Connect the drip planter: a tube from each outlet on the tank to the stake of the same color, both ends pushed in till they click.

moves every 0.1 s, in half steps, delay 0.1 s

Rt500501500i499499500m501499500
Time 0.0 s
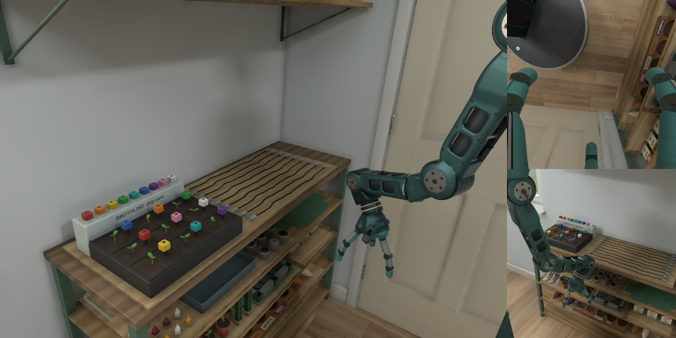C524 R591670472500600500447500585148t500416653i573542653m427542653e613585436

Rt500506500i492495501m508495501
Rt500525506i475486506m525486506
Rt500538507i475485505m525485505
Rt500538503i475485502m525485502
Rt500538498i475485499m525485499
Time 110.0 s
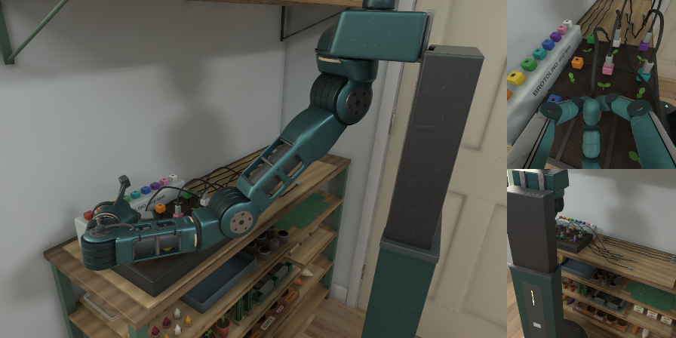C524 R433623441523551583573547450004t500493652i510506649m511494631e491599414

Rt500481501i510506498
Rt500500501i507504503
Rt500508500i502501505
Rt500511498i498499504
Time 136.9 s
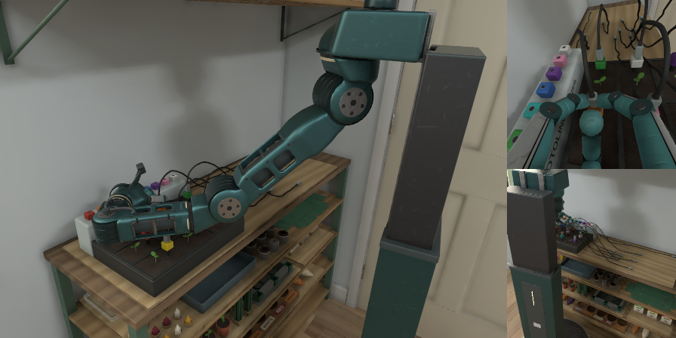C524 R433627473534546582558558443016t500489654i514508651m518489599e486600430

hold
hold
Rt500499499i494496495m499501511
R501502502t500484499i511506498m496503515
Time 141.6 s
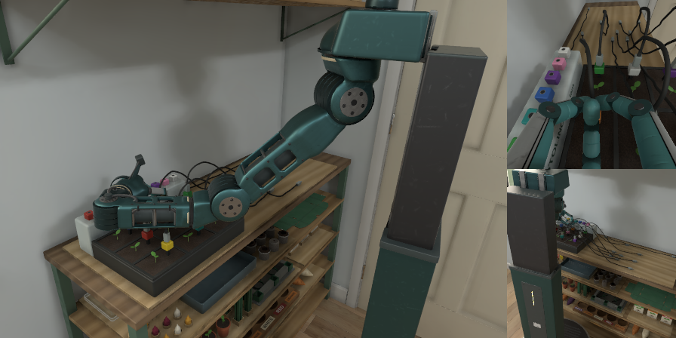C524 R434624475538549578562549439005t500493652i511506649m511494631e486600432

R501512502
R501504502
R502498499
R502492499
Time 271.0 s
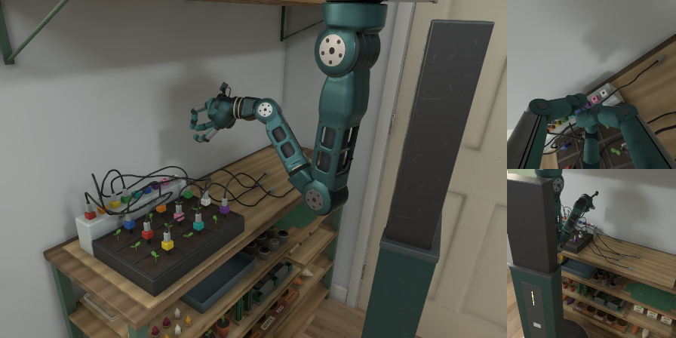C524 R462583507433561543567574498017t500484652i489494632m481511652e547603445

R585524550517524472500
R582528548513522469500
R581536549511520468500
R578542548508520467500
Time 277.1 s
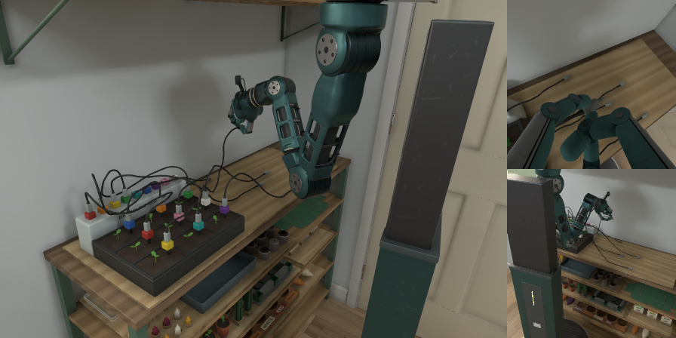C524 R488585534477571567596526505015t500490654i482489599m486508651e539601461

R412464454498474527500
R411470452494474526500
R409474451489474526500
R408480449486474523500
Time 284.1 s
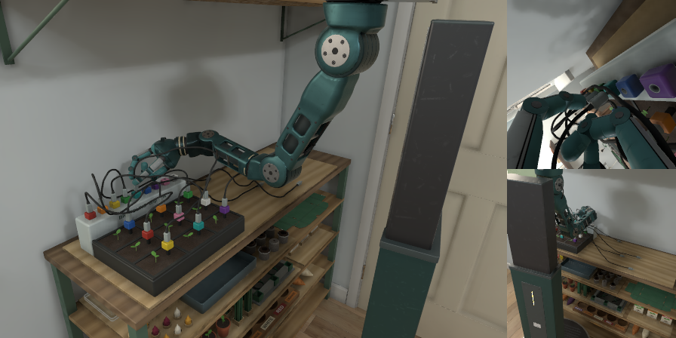C524 R416616485434553447575547453024t500483648i482489599m481511652e520595466

Rt500516495m521488487
Rt500521487m520488486
R501502497t500524483
hold
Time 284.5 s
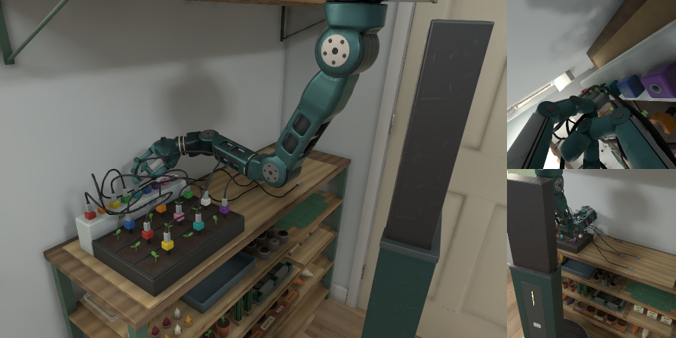C524 R416616485434553447575547453011t500495647i482489599m487507651e520595466

Rm521488485
hold
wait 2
R503510497
R501514497
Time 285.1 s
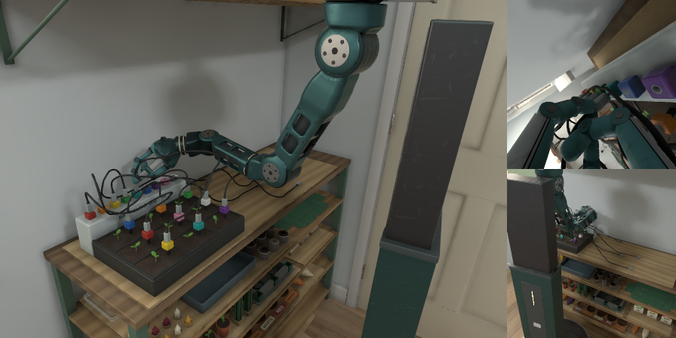C524 R416616485433553448575547453010t500497648i482489599m487508651e520595466

R500520496
R502524495
R502530495
R502534495
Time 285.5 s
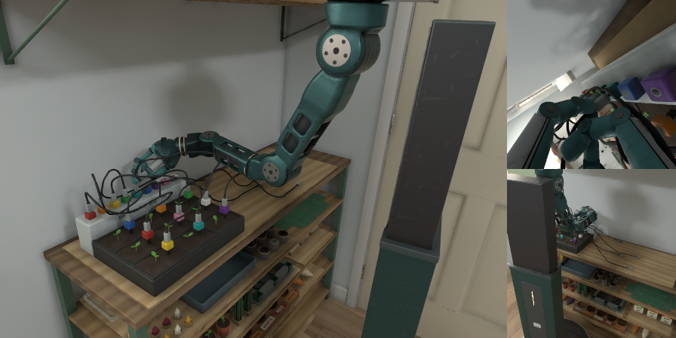C524 R416616485433552448574548453010t500497648i482489599m487508651e519595466

R501538493
R501542493
R503546492
R503544492
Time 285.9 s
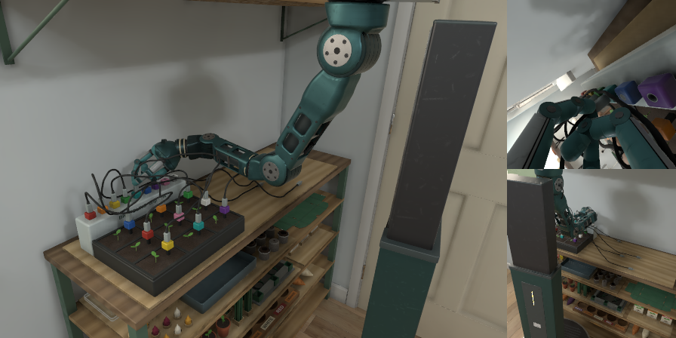C524 R416618485432551447574549453010t500497648i482489599m486508651e519594467

R506544493
hold
R503544492
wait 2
R501536493
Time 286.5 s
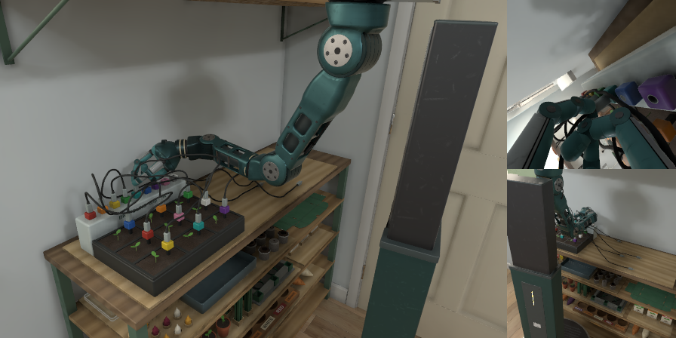C524 R416618485432551447573549453010t500497648i482489599m486508651e519594467

R501526493
R500518494
R500508494
R501500493
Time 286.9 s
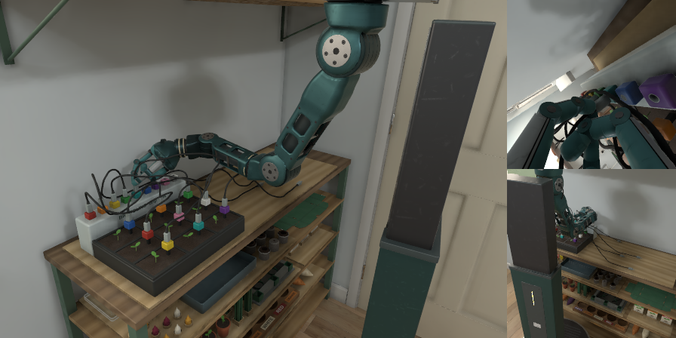C524 R415618485433552447574548453010t500497647i482489599m486508651e519595467

R500494496
R500492496
hold
hold
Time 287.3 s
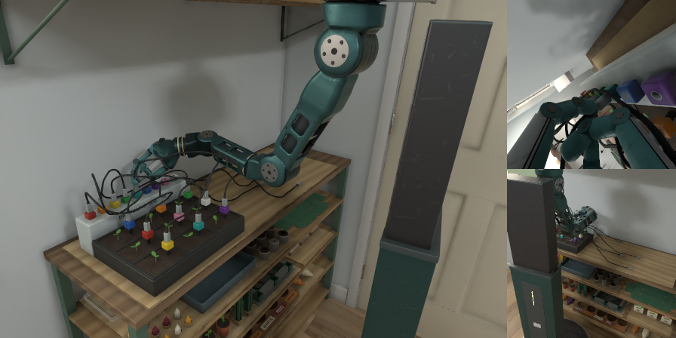C524 R415617485434554448575547454010t500498647i482489599m487508651e519595466

hold
Rt500487503i503502513m489506499
Rt500479504i504503515m489506498
Rt500483502i504502514m489507499
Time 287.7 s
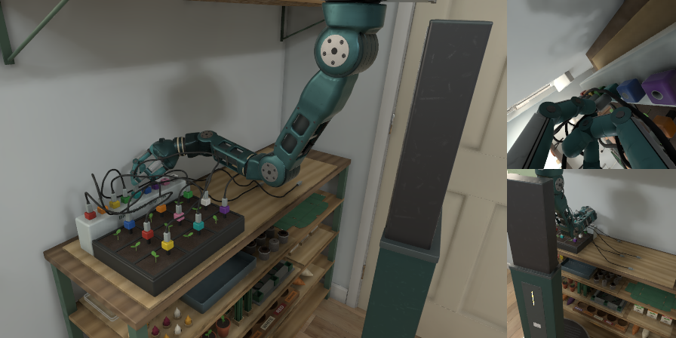C524 R415617485434553447575547454014t500494648i483490606m483510650e519595466

Ri503502511m496503502
Rt500505498i502501510m502499503
Rt500508498i502501509m505497502
Rt500507499i502501509m505497501
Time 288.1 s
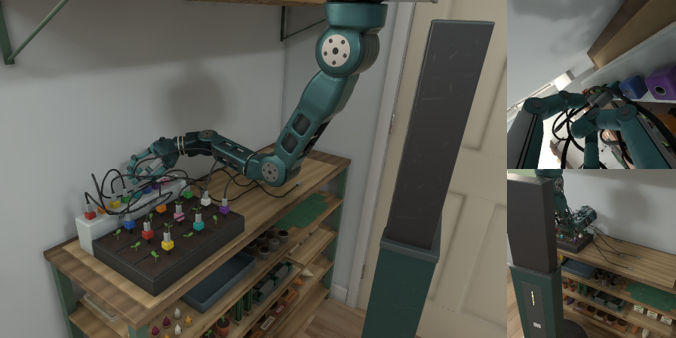C524 R416616485434553447575547454023t500484649i486492621m477513652e519595466

Rt500504500i503501509
Ri502501507
hold
hold
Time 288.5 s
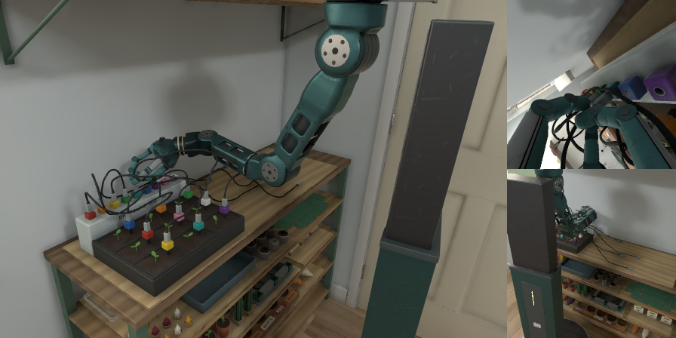C524 R416616485434553447575547454014t500489648i489494631m481511652e519595466

R518488512510504503500
R536472524520508507500
R554462536532510509500t500498502
R564460545540512508500t500496503
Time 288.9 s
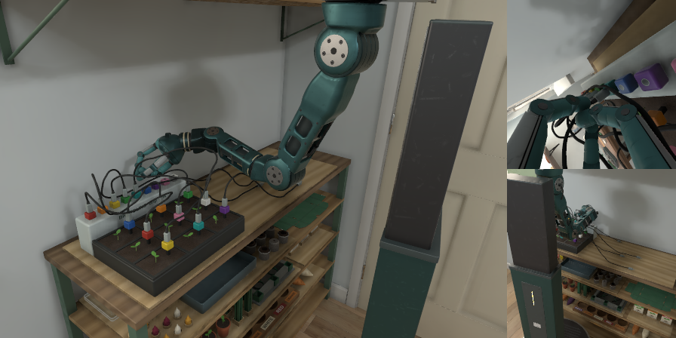C524 R419614487431556453573552455013t500490648i489494632m481511652e523596465

R561450544549512508500t500496503
R551438535554510506500
R533426523556508505500t500498502
R517422510554506504500
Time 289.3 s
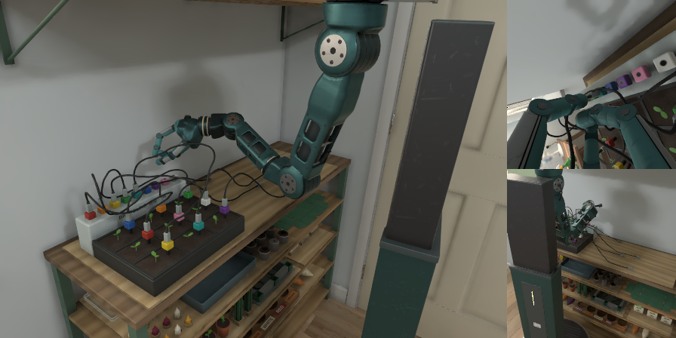C524 R432601498425564484565571473016t500485652i489494632m481511652e531600460

R508430503545502503500
R504448500534500503500
R501472502518500501500
R500492500
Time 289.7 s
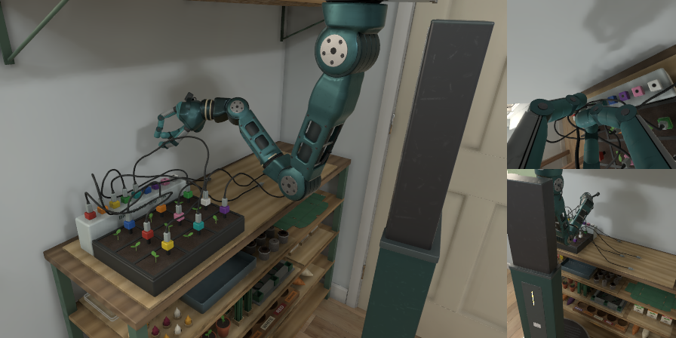C524 R434589499423563504563577493017t500484653i489494632m481511652e532600458

hold
hold
R509486522513504499500
R521472546529510497500
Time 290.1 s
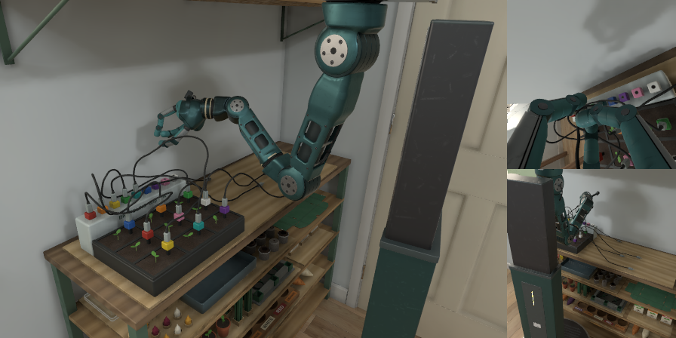C524 R434587500423563506563577496017t500484653i489494632m481511652e531600459

R531462565541514494500
R536462578547514489500
R538470588550516484500
R538480593549516478500
